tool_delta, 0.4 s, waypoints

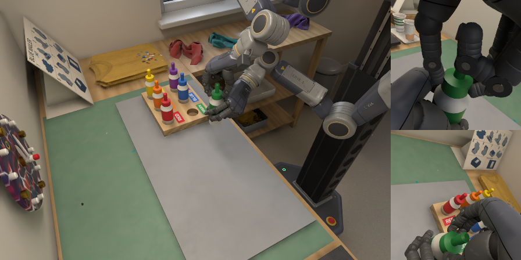R 59 478 626, 0 100 0, -91 0 41, 25, tips 15 27 124, 24 67 126, 6 67 125, -10 40 64, -21 39 58. L 38 553 626, -78 63 2, 7 5 100, 15, tips 15 -30 123, 23 -58 125, 7 -63 124, -10 -44 56, -22 -41 51. Base. Camera 731, -1 71 70, 100 1 0

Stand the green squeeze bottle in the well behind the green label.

R500500500500499541485t504526491i498488496m499488495r500500496l501500497 L499495500521499484485t499485495i499504499m499511495r500500500l500500500 B500500500
